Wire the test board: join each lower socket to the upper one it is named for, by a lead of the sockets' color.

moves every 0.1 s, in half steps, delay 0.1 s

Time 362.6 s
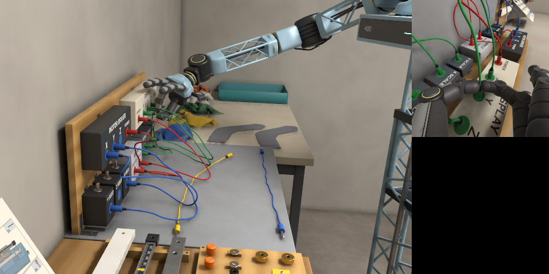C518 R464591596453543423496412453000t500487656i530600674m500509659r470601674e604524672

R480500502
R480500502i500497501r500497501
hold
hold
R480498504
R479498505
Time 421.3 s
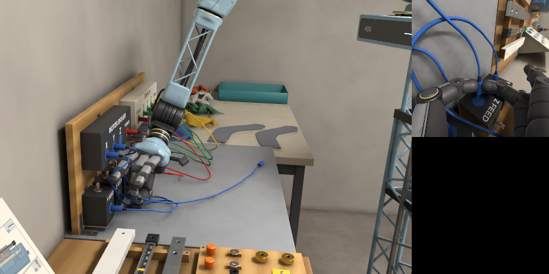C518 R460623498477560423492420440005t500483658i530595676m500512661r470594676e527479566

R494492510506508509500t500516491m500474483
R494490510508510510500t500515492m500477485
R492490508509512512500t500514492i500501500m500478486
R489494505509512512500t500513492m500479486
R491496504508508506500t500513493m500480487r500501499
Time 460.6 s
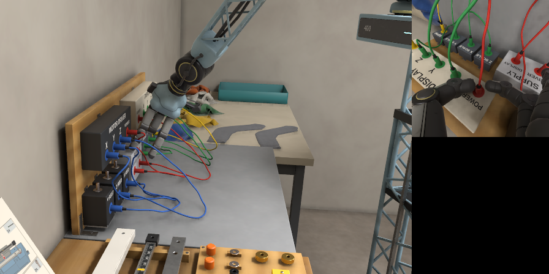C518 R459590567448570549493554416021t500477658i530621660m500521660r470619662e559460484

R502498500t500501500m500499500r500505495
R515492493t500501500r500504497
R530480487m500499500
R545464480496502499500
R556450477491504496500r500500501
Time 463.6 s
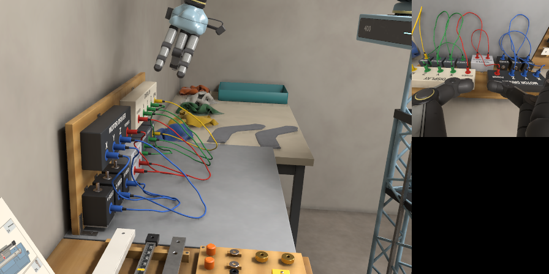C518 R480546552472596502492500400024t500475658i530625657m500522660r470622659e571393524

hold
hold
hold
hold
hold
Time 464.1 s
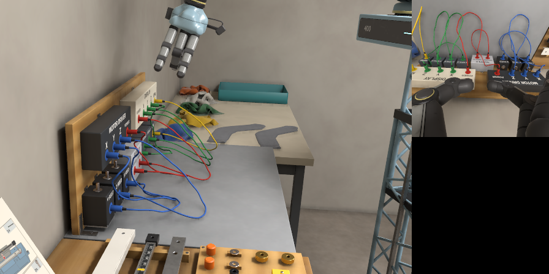C518 R480546552472596502492500400024t500475658i530625657m500522660r470622659e571393524

done
